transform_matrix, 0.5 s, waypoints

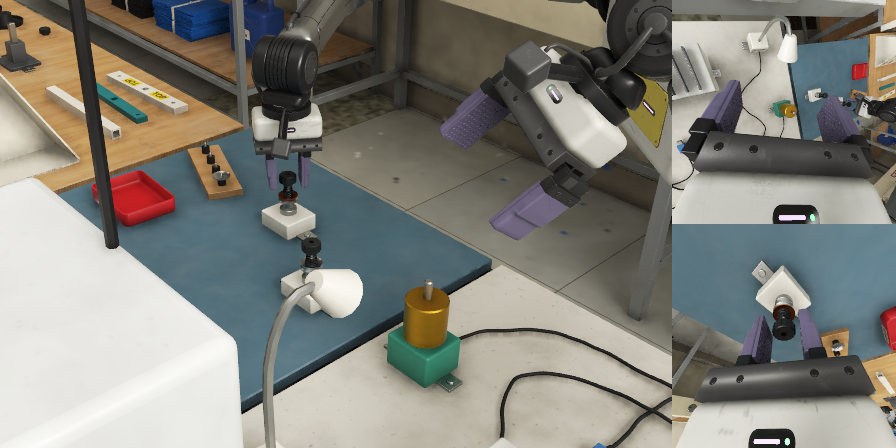R 544 -88 888, 0 0 -100, 99 11 0, 35. L 377 408 1152, 68 -7 -73, 27 -90 34, 94. Base. Camera 540 1034 1490, -5 -85 -52, -100 5 1
right matrix: -0.108 0.994 0.002 0.544 0.994 0.108 -0.001 -0.088 -0.002 0.002 -1.000 0.888; gripper: 0.035
left matrix: 0.682 0.269 0.680 0.377 0.428 -0.901 -0.074 0.408 0.593 0.341 -0.730 1.152; gripper: 0.094
base: 0.000 0.000 0.000

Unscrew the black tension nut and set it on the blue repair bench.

right matrix: -0.111 0.994 0.002 0.545 0.994 0.111 -0.002 -0.088 -0.002 0.002 -1.000 0.888; gripper: 0.021
left matrix: 0.682 0.269 0.680 0.377 0.428 -0.901 -0.074 0.408 0.593 0.342 -0.729 1.152
